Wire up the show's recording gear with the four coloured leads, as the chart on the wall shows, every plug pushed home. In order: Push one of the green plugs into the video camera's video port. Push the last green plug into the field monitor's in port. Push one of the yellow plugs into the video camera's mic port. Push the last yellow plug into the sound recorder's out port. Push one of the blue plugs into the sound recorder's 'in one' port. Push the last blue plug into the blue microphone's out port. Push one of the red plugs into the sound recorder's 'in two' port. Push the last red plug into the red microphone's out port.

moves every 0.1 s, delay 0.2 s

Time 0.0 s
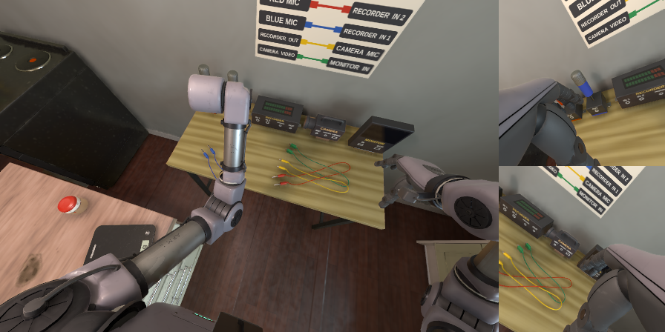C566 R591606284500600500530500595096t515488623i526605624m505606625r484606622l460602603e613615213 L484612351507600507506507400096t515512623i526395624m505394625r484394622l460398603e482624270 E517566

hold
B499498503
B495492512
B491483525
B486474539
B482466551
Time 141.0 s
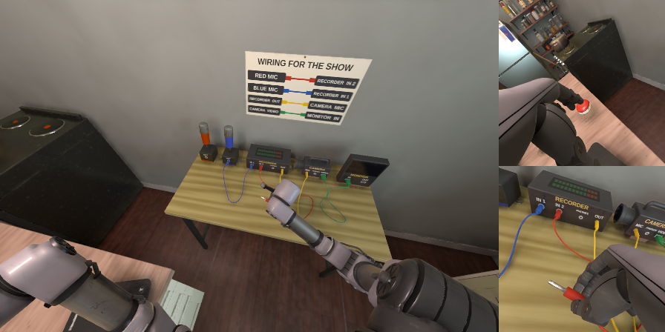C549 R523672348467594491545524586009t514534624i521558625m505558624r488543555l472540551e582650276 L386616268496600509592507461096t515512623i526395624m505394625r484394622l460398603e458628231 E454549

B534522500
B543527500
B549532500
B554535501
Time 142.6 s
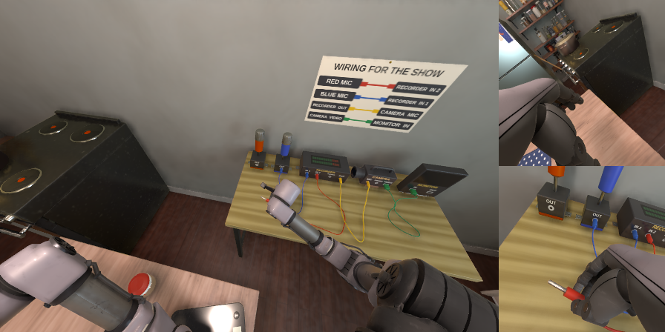C549 R525676349467594491546524585009t514534624i521558625m505558624r488543555l472540551e584655276 L387620271496600509591507460096t515512623i526395624m505394625r484394622l460398603e459633232 E454549

hold
hold
hold
hold
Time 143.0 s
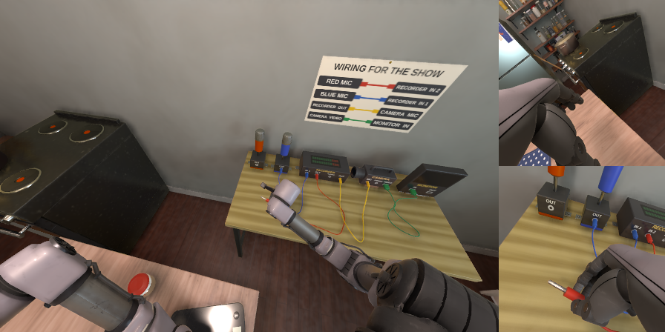C549 R526676349467594491546524585009t514534624i521558625m505558624r488543555l472540551e584654276 L388620270496600509591507460096t515512623i526395624m505394625r484394622l460398603e460633232 E454549

R499500503499502501500
R497500507498505503500
R495500514496510506500
R493500519494513508500
R492500522493515509500
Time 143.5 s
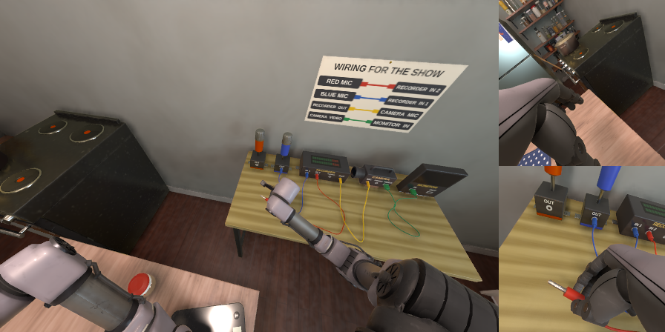C549 R525677352462592491551529581009t514534624i521558625m505558624r488543555l472540551e584654279 L388620270496600509591507460096t515512623i526395624m505394625r484394622l460398603e460633232 E454549

R491500524493516510500
R491500523493517510500t503520493i499489496m500491496
R492500523493517510500t503523491i499487495m500490495
R491501523493516510500t504526490i499486495m500488495
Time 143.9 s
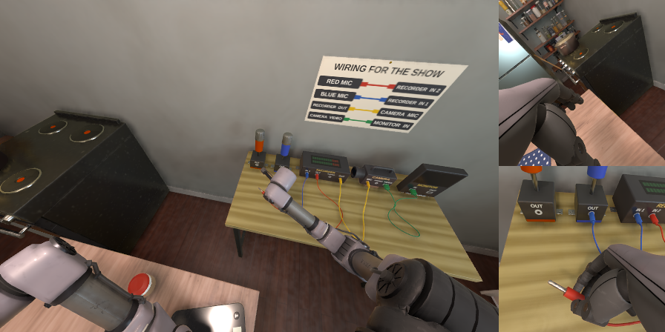C549 R521677361448585492562544565009t514534624i521558625m505558624r488543555l472540551e581650288 L388620270496600509591507460096t515512623i526395624m505394625r484394622l460398603e460633232 E454549

R491501523493516509500t504527488i499485494m500488494
R491500523493517509500
R491500522493516510500t504527489
R492501522494516510500
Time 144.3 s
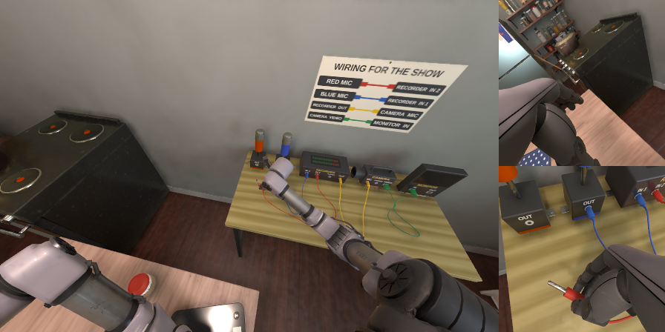C549 R516676371436576498568559543008t514535624i521558625m505558625r488543555l472540551e577647296 L388620271496600509591507460096t515512623i526395624m505394625r484394622l460398603e460633232 E454549

R491501522494516510500
R490501522493517509500
R491501522493517509500
R491502522493516510500
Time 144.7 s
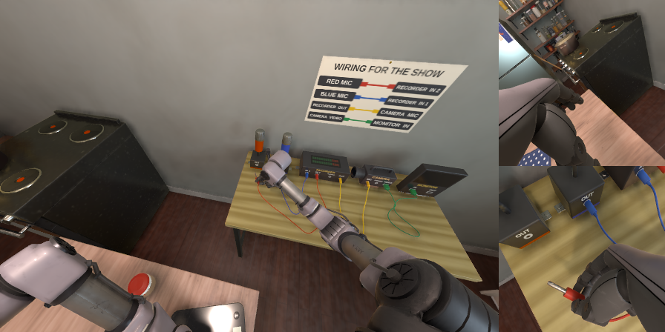C549 R512677380426567507567572521008t514535624i521558625m505558625r488543555l472540551e573644302 L388620270496600509591507460096t515512623i526395624m505394625r484394622l460398603e460633232 E454549

R492504521493516510500
R495511519493516509500
R497517515494514508500
R500517509496511506500
